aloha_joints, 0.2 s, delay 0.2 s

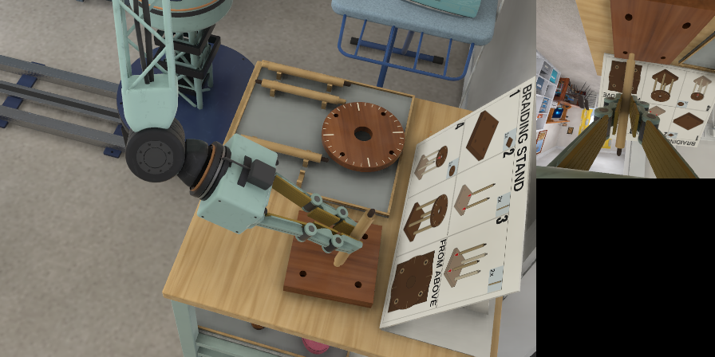R joints -22 55 93 88 59 -144, 784 612 166, -9 89 -45, -100 -9 1, 16. Torso joints 156. Camera 1318 610 1092, -54 -14 -83, -29 96 3
[-0.379, 0.966, 1.625, 1.541, 1.031, -2.506, 0.09, 0.156]

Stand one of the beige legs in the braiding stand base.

[-0.378, 1.059, 1.565, 1.660, 1.159, -2.600, 0.00, 0.156]
